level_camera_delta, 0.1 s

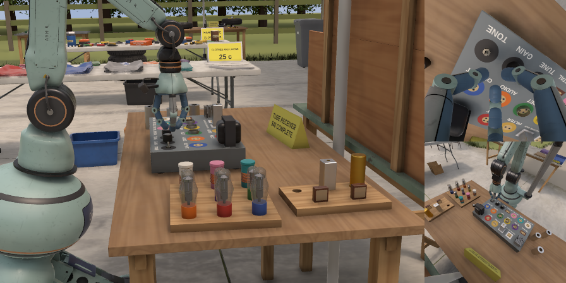R -119 335 1442, -1 100 0, -17 0 99, 20, tips 0 -18 147, 15 9 146, -15 9 146. Base. Camera 459, 0 26 97, 100 2 0

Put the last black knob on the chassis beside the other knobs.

R530503460500517500524t500488500i511507500m489506500 B500500500
